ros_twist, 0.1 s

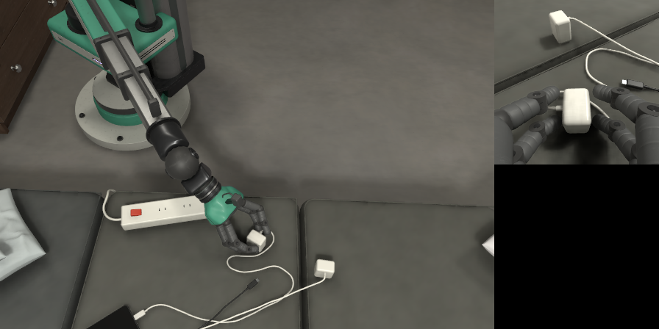R 345 888 32, -4 78 -62, 100 5 0, 34, tips 18 -25 146, 18 25 147, -18 25 147, -18 -25 147. Camera 666 1104 893, -46 -34 -82, -60 80 0

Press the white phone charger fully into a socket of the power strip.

twist: {linear: {x: 0.000, y: 0.014, z: -0.001}, angular: {x: 0.00, y: 0.00, z: 0.00}}
gripper: {position: 0.027}
thumb: {thumb_x: 0.000, thumb_y: 0.022, thumb_z: 0.000}
index: {index_x: 0.000, index_y: -0.016, index_z: 0.000}
middle: {middle_x: 0.000, middle_y: -0.016, middle_z: 0.000}
ring: {ring_x: 0.000, ring_y: 0.016, ring_z: 0.000}
